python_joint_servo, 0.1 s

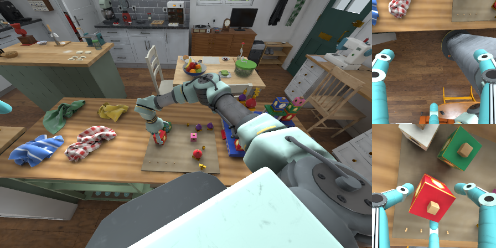R joints 84 13 -110 78 -123 88 -5, 544 -83 73, 3 -14 -99, -69 -72 8, 79, tips 0 -48 147, 41 24 147, -41 24 146. L joints 136 49 -94 104 -109 144 -85, 371 261 532, 0 0 -100, 0 -100 0, 142, tips 0 82 147, 71 -41 147, -71 -41 147. Torso joints 499. Base. Head -26 49. Camera 97 -32 671, 58 -28 -76, -44 -90 0
right.servo_j([1.463, 0.235, -1.918, 1.361, -2.145, 1.541, -0.089])
right.gripper.move(0.079)
right.move_thumb(0.000, -0.048, 0.147)
right.move_index(0.041, 0.024, 0.147)
right.move_middle(-0.041, 0.024, 0.146)
left.servo_j([2.378, 0.850, -1.643, 1.817, -1.895, 2.516, -1.489])
left.gripper.move(0.142)
left.move_thumb(0.000, 0.082, 0.147)
left.move_index(0.071, -0.041, 0.147)
left.move_middle(-0.071, -0.041, 0.147)
torso.move(0.499)
base.move(0.000, 0.000, 0.000)
head.move(-0.452, 0.862)

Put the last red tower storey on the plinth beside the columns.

right.gripper.move(0.057)
right.move_thumb(0.000, -0.038, 0.147)
right.move_index(0.031, 0.018, 0.148)
right.move_middle(-0.031, 0.019, 0.148)
head.move(-0.450, 0.862)
